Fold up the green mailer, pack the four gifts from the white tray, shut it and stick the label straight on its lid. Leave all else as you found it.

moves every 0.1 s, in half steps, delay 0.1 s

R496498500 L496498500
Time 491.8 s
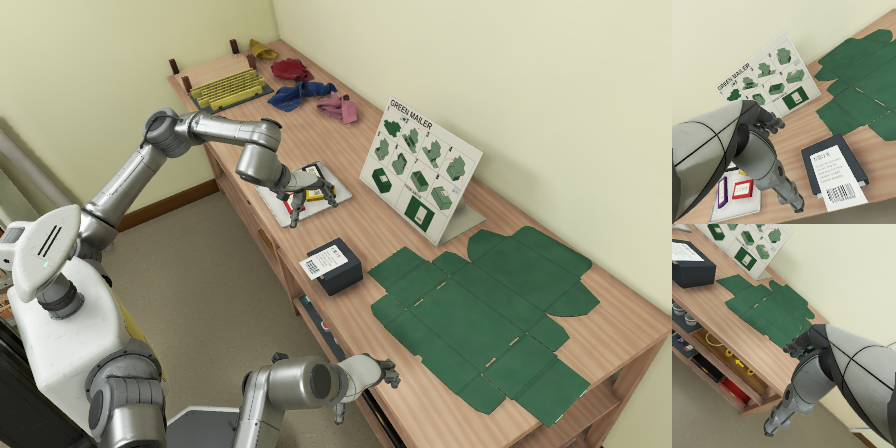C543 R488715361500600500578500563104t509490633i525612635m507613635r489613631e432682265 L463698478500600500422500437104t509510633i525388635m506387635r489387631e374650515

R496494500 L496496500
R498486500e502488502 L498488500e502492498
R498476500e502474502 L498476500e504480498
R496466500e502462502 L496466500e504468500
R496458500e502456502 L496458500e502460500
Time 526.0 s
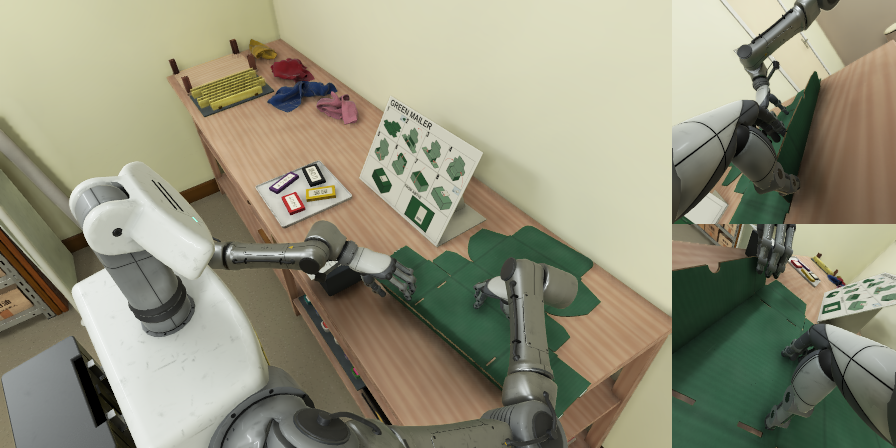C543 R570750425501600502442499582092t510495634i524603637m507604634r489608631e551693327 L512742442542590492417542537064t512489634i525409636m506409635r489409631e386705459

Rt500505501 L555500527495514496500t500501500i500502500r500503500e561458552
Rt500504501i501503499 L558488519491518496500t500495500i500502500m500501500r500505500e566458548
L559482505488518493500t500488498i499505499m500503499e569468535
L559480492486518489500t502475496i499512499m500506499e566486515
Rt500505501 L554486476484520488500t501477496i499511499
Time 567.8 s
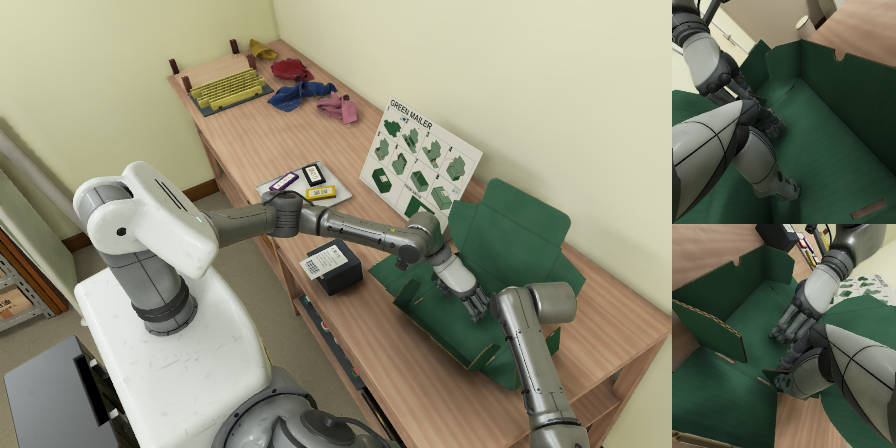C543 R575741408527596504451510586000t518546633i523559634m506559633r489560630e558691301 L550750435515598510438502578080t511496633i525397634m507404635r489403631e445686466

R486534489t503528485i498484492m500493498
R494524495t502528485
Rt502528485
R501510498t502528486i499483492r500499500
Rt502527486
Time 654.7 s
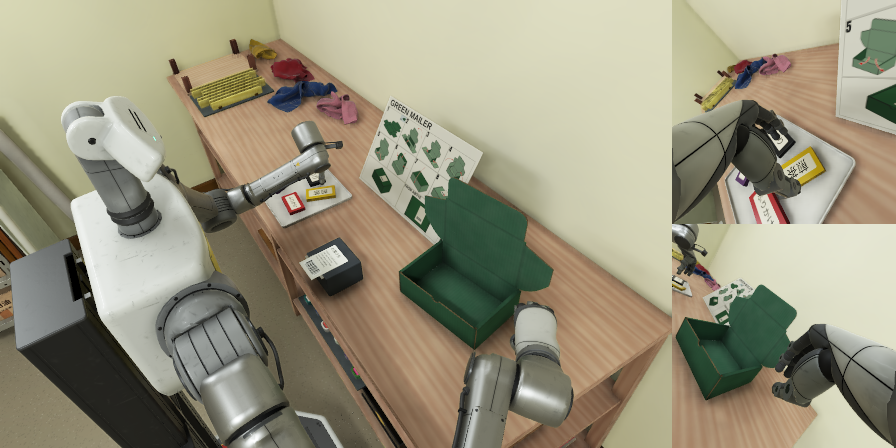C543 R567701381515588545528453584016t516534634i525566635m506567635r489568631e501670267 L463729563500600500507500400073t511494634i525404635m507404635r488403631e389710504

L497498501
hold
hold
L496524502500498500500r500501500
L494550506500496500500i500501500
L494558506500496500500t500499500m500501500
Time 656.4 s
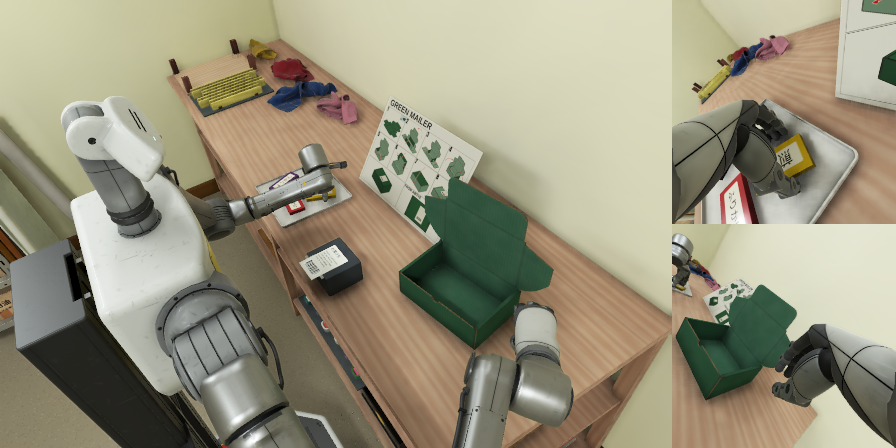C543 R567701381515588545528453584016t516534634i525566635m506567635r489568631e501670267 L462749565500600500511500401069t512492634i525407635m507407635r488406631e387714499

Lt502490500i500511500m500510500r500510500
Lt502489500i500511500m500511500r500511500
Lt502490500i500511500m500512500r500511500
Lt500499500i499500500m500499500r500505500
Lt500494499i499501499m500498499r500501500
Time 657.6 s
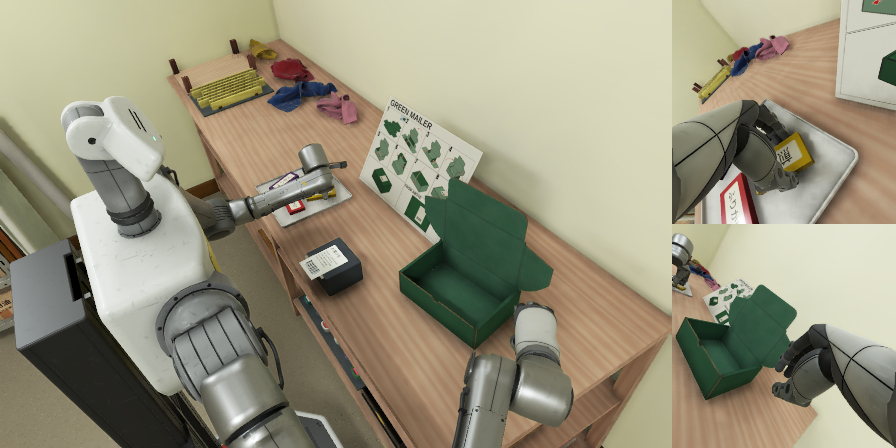C543 R567701381515588545528453584016t516534634i525566635m506567635r489568631e501670267 L462749565500600500511500401051t513484634i525417635m507417635r488417632e387714499

L501454494500502500500t500491499
L508450484500510500500t500491499
L513458471500522500500t500491499
L519470457500532500500t500491499r501502499e481496508
L523480451500536500500t500491499e480496506
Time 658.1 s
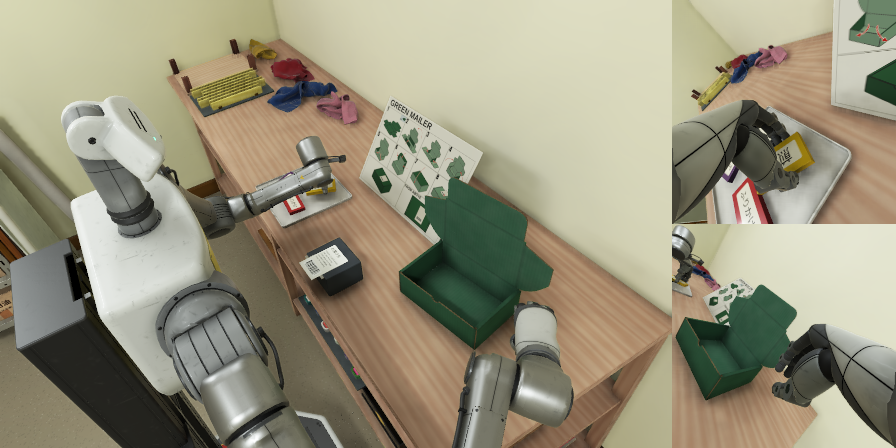C543 R567701381515588545528453584016t516534634i525566635m506567635r489568631e501670267 L464739560500600500501500400051t513484634i525417636m507417635r488417632e385713500

L525486447500538500500t500491499
L526486446498540499500t500491499r500501500
L526484446498540499500t500491499
L526484446498538499500t500491499
L526484446500538500500t500491499
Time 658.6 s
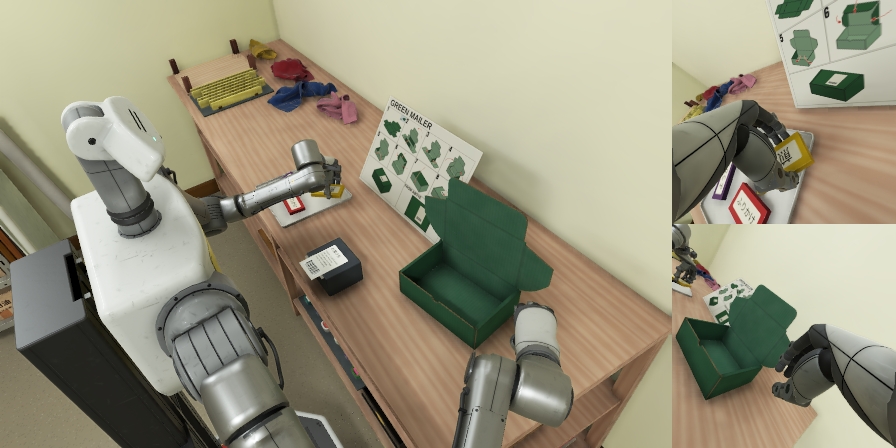C543 R567701381515588545528453584016t516534634i525566635m506567635r489568631e501670267 L471735546500600501466500406051t513484634i525417636m507416635r489417632e381713501

L526484446498540499500t500491499
L526484446498538499500t500491499
L526484446498538499500t500491499e497488512
L526486446500538500500t500491499
L525484447500540500500t500491499
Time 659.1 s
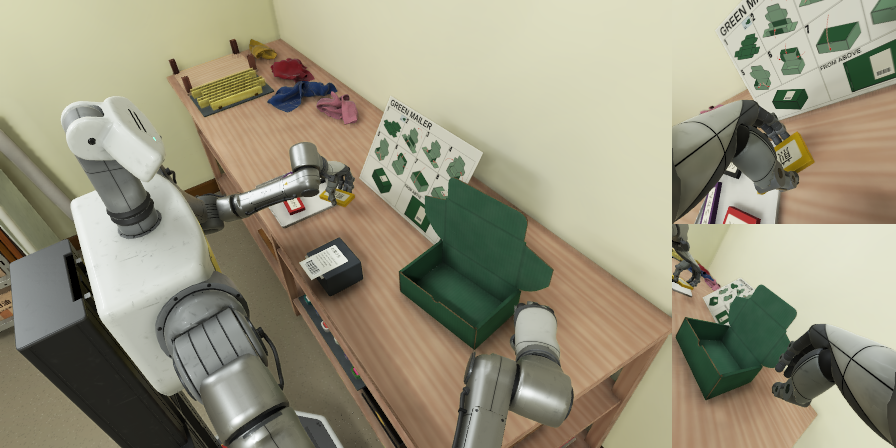C543 R567701381515588545528453584016t516534634i525566635m506567635r489568631e501670267 L479731532500600501436500423051t513484634i525417636m507416635r489417632e379711503

L526484446498540499500t500491499
L525484447498538499500t500491499
L526484446498538499500t500491499
L526484446498538499500t500491499
L526484446498540499500t500491499
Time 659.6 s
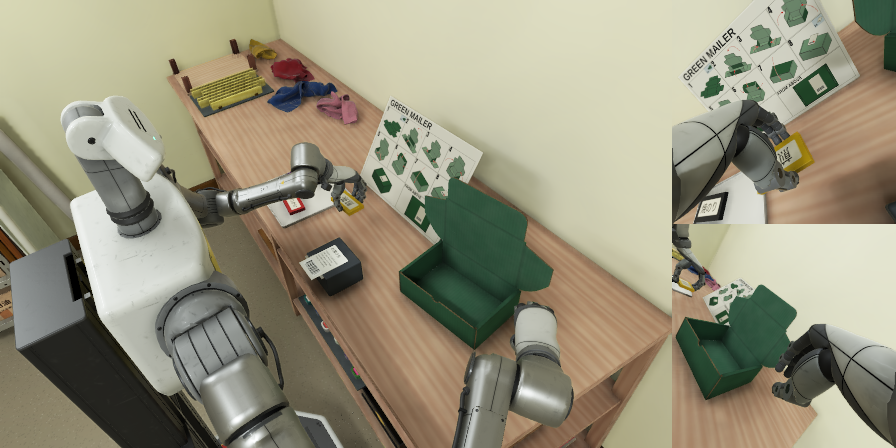C543 R567701381515588545528453584016t516534634i525566635m506567635r489568631e501670267 L486728517500600501413500450051t513484634i525417636m507416635r489417632e381708506

L525484447498540499500t500491499
L528484447498538499500t500491499
L530486450500538500500t500491499
L533488452500538500500t500491499
L533492452497538501500t500491499
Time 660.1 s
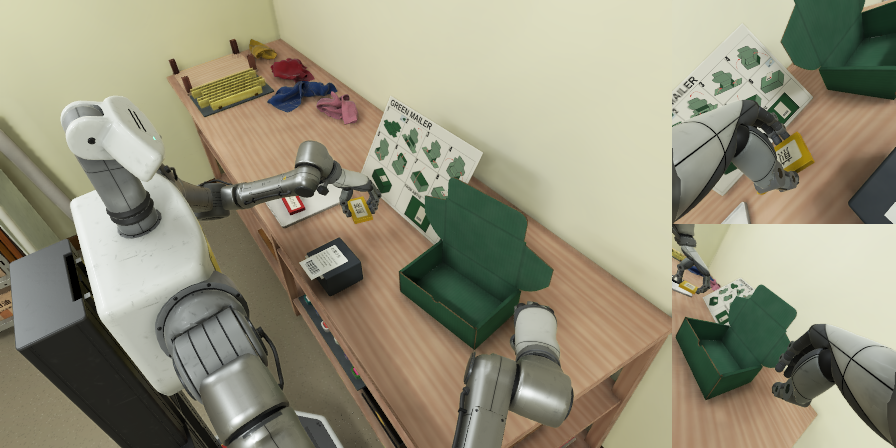C543 R567701381515588545528453584016t516534634i525566635m506567635r489568631e501670267 L494724503500600501401500484051t513484634i525417636m507416635r489417632e388704510

L535494453497538501500t500491499
L537492454498540499500t500491499
L537492454499540497500t500491499
L535492453498538499500t500491499i500505499
L535494453500538500500t500491499
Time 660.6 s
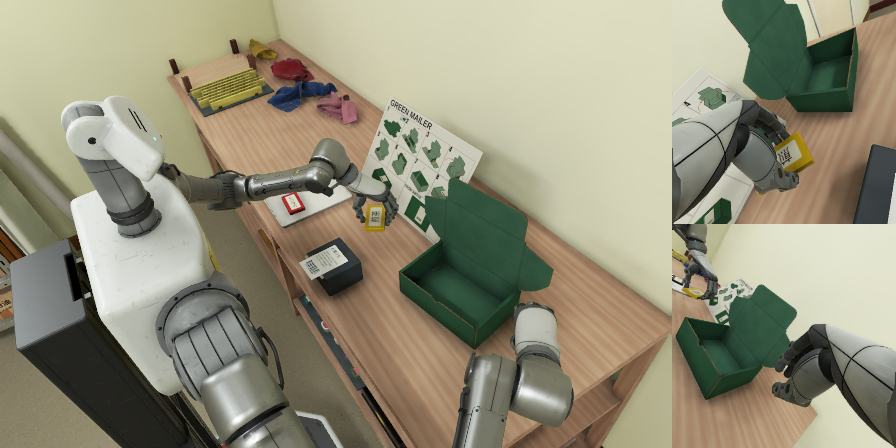C543 R567701381515588545528453584016t516534634i525566635m506567635r489568631e501670267 L504723491500600500402500519051t513484634i525417636m507416635r489417632e399700513

L537494454500538500500t500491499
L535494453498538499500t500491499
L534492455498538499500t500491499
L534492455498538499500t500491499
L535492453498538499500t500491499
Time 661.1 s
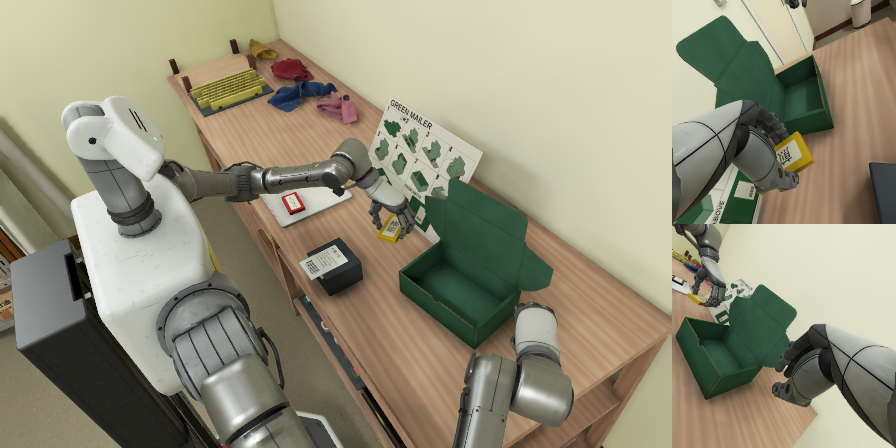C543 R567701381515588545528453584016t516534634i525566635m506567635r489568631e501670267 L514722479500600501415499552051t513484634i525417635m507416635r489417632e413694513

L538494453500538500500t500491499
L540494449500536500500t500491499
L545496441498526499500t500491499
L552500433499514497500t500491499
L559504426t500491499
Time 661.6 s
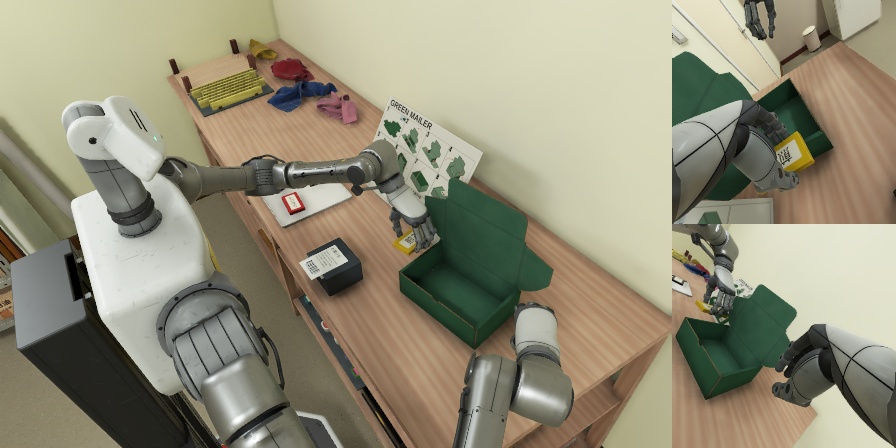C543 R567701381515588545528453584016t516534634i525566635m506567635r489568631e501670267 L525721464499600500433500575051t513484634i525417635m507416635r489417632e431690508

L562506421t500491499
L563504419t500491499r499501500
L563506419t500491499
L563506419t500491499
L560510424t500491499
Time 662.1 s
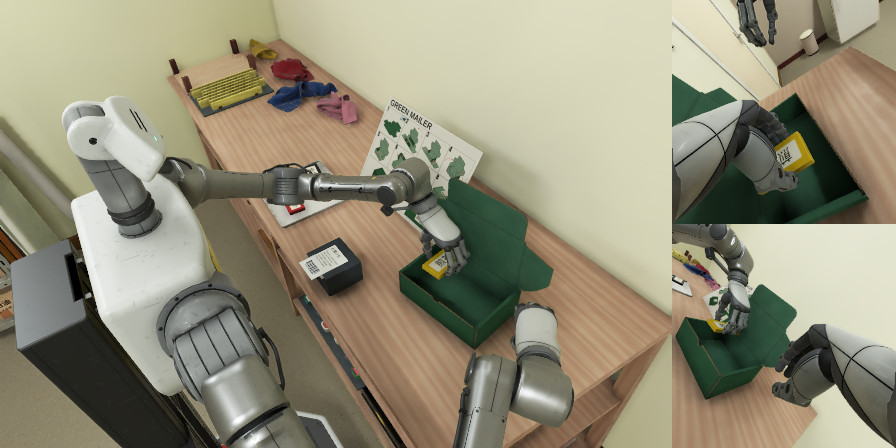C543 R567701380515588545528453584016t516534634i525566635m506567635r489568631e501670267 L543724444499600500434499576051t513484634i525417635m507416635r488417632e449689492

L550524437t500491499
L535542453t500491499
L517562475t500491499
L505574491t500491499
L497574501t500491499
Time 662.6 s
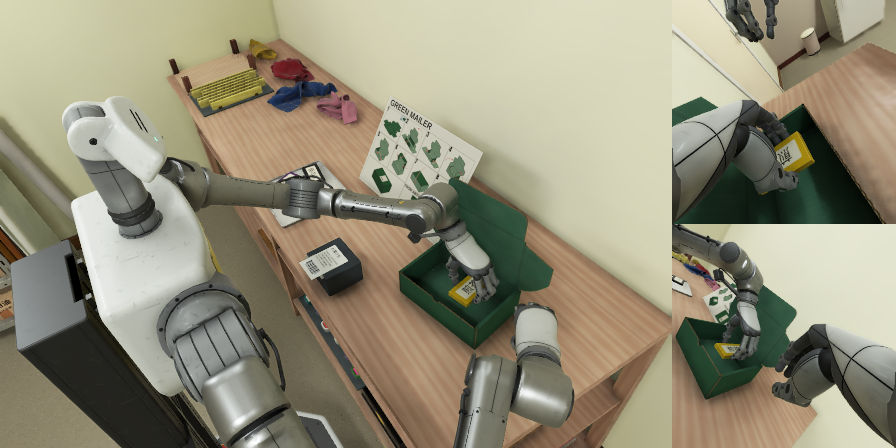C543 R567701380515588545528453584016t516534634i525566635m506567635r489568631e501670267 L553734431500600500434499575051t513484634i525417635m507416635r488417632e456691480

L496564502t500491499
L497552501t500491499
L497538501500500500500t499491499
L497520501t499491499
Lt499491499
